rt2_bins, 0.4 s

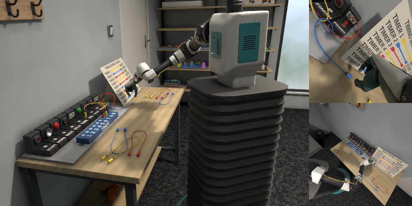R 330 -663 786, -15 -21 -97, 81 -58 0, 15, tips 15 26 124, 15 68 126, 7 44 74, -10 40 66, -22 39 60. Base. Camera 614 937 1307, -25 -91 -34, -96 27 -3

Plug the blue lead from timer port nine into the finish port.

0 127 128 124 128 128 127 216 128 128 128 128 128 128 128 128 128 128 128 128 128 128 128 128 128 128
